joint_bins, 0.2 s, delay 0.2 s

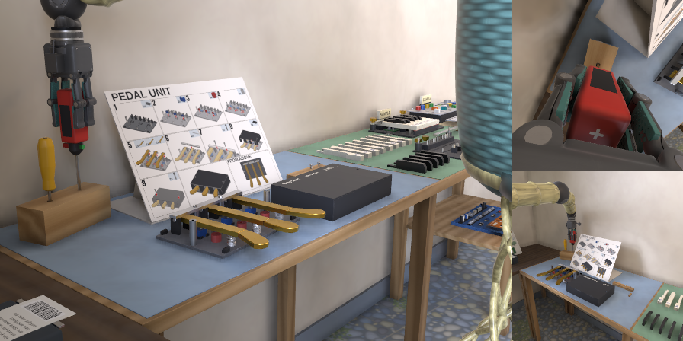R joints 97 -4 57 46 -60 -72 -61, 941 140 224, -1 0 -100, -97 -24 1, 42. Torso joints 802. Camera -124 826 432, 62 -74 -26, -76 -65 0

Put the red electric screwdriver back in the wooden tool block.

123 126 125 125 128 131 127 72 128
